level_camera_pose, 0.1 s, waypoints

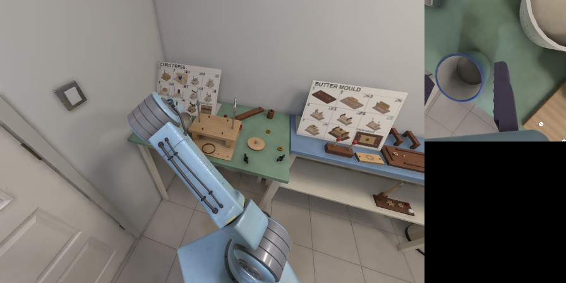R -224 585 687, -25 87 44, 88 1 48, 68. Base. Head -23 46. Camera 676, 0 72 70, 100 0 0
R444646422475587544588501548068 B500500500 E500500

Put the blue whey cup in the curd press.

R444646422476586545588500548072
